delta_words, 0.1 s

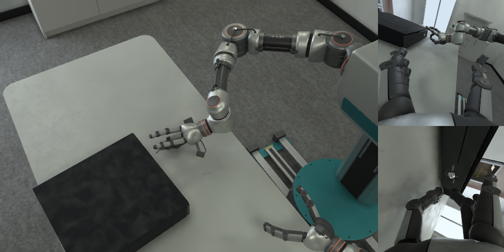R -96 1083 733, -90 38 -22, -29 -89 -34, 0, tips 0 -5 144, 23 89 140, 0 8 146, -23 78 145. L 272 997 453, -70 7 71, 68 -24 69, 126, tips 0 76 145, 23 -74 147, 0 -74 147, -23 -74 147. Camera 1123, 0 80 61, 100 1 0

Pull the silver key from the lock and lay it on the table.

R left 2 down 1 near 1 tipnear 3 cw 3 tipright 3t500519489i500501500m500465477r500500500 L left 1 down 6 away 1 tipright 1
